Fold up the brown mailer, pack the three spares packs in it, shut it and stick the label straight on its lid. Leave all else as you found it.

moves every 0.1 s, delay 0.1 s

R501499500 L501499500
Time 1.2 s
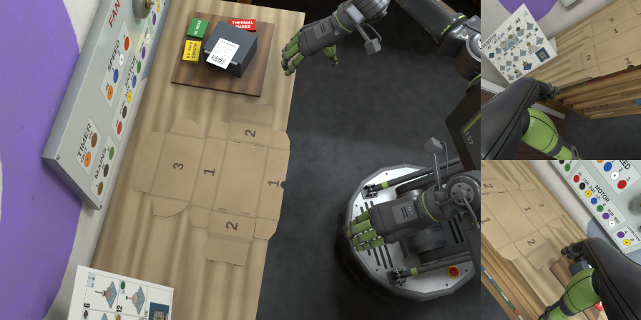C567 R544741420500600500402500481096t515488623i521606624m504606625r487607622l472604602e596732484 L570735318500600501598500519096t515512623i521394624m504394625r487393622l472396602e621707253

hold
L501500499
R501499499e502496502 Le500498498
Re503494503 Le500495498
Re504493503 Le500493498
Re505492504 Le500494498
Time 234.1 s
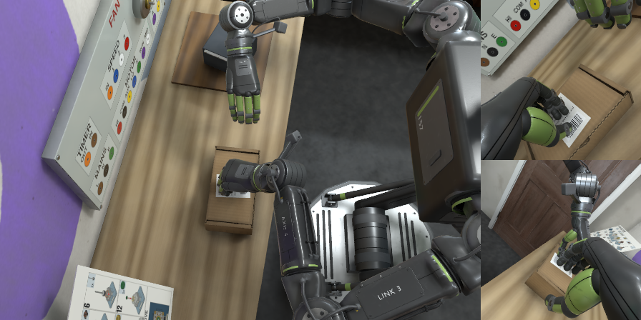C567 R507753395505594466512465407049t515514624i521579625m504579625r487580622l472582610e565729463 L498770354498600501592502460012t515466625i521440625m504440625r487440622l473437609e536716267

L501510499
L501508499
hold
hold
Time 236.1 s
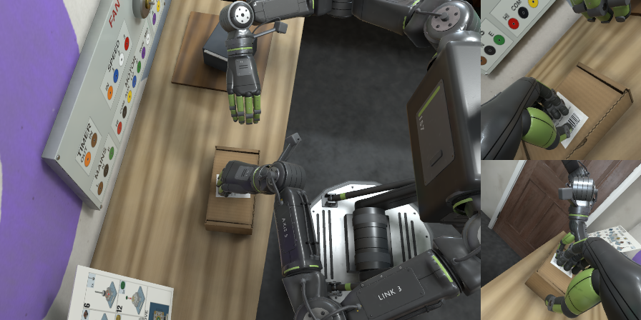C567 R507753395505594466512465407049t515514624i521579625m504579625r487580622l472582610e565729463 L499772354498600501592502460028t516475624i521432625m504431625r487431622l472429610e536717267

L500483497t500514500i499476498m501479499r500489500l500489499
L502476492500504500500t499502501i500498500m500495500
L505473475501513502500i501507501m499503500
L507475459502521503500t500497500i501509501m499507500l500499500
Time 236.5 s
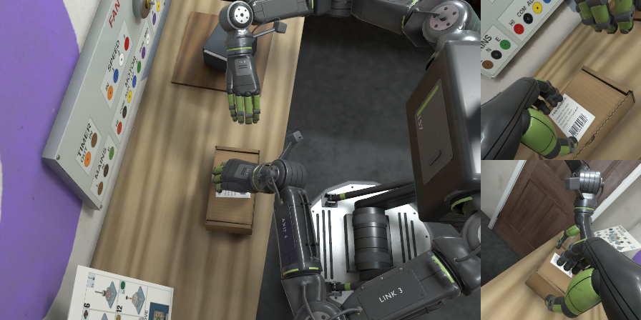C567 R507753396505594466512465407049t515514624i521579625m504579625r487580622l472582610e565729463 L499763350497600501588503453056t515487625i521416625m505416625r487421622l473419609e537711261

L507478449503525504500m499504500
L507480446504528503500i500502500e541470445
L506482449504527503500e541470454
L504484455504523503500e536478467
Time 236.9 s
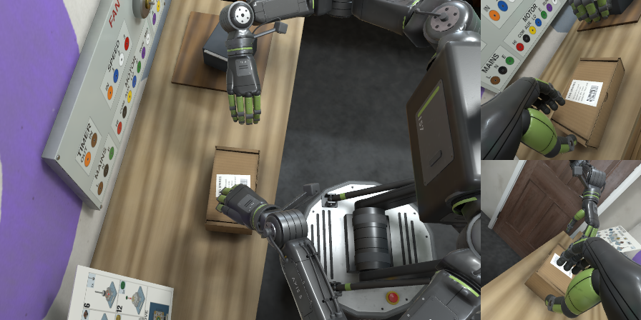C567 R507753395505594466512465407049t515514624i521579625m504579625r487580622l472582610e565729463 L501755328494599508563510423050t515485624i521420625m504420625r487420622l473418609e554700238

L503488465503518502500
L501493480502510501500
L501498493501504500500
hold
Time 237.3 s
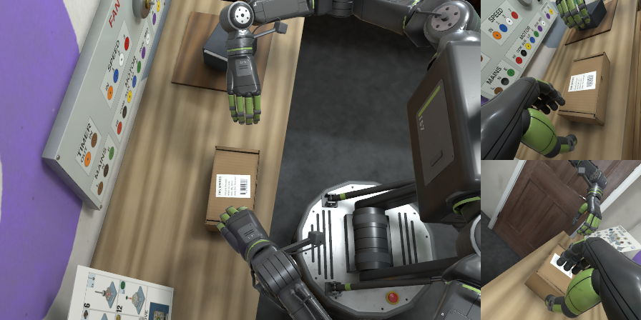C567 R507753395505594466512465407049t515514624i521579625m504579625r487580622l472582610e565728463 L502752318493599512549514414050t515485624i521420625m504420625r487420622l473418609e562697232

hold
hold
hold
hold
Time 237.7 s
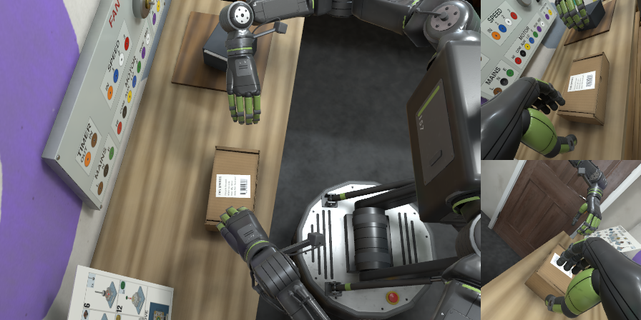C567 R507753395505594466512465407049t515514624i521579625m504579625r487580622l472582610e565728463 L502752318493599512549514414050t515485624i521420625m504420625r487420622l473418609e562697232

hold
hold
hold
hold
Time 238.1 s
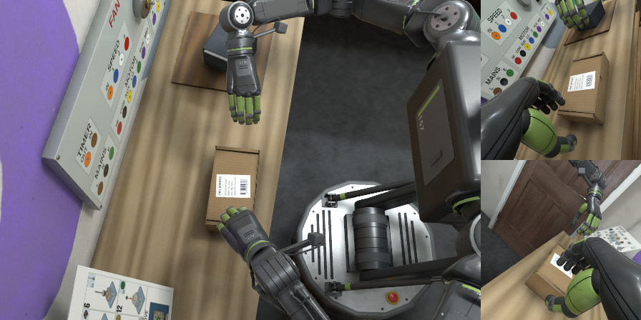C567 R507753395505594466512465407049t515514624i521579625m504579625r487580622l472582610e565728463 L502752318493599512549514414050t515485624i521420625m504420625r487420622l473418609e562697232

done
